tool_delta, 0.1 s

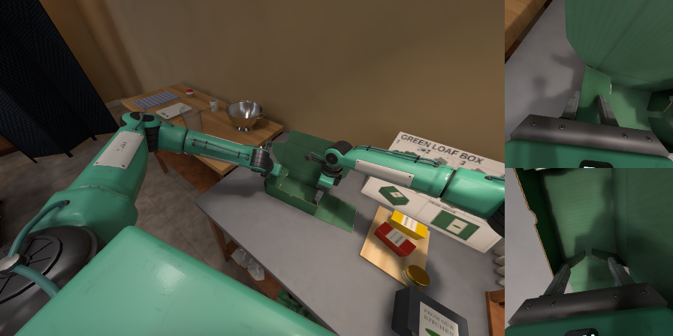R 285 569 433, -1 100 1, 51 -1 86, 74. L 105 570 546, 40 79 47, 85 -12 -52, 35. Base. Head 24 45. Camera 648, 0 70 71, 100 0 0

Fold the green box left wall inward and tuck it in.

R500503503500500500501 L501499504500499500481 B500500500
